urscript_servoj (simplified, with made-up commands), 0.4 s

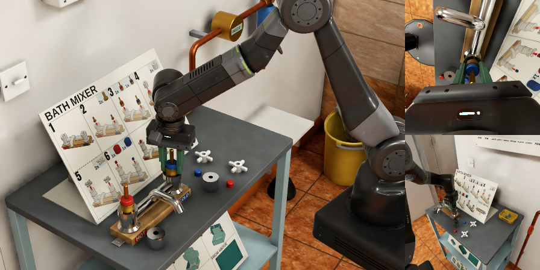R joints -47 40 83 0 58 107, 463 330 93, 0 0 -100, 87 49 0, 30. Torso joints 470. Base. Camera -500 1161 1046, 59 -58 -56, -70 -72 0
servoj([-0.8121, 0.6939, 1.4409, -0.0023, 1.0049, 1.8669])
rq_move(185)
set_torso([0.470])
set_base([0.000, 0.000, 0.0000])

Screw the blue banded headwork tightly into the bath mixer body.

servoj([-0.8137, 0.6929, 1.4423, -0.0018, 1.0058, 1.8854])
rq_move(144)
set_base([0.000, 0.000, -0.0001])
